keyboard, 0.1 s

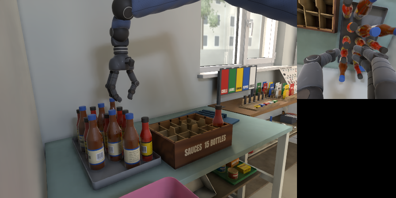R -114 143 763, 0 100 0, -81 -1 -59, 37, tips 0 -30 176, 15 29 178, -15 29 178. Base. Camera 387, -1 21 98, 100 4 0

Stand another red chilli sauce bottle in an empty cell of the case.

> f1 x1
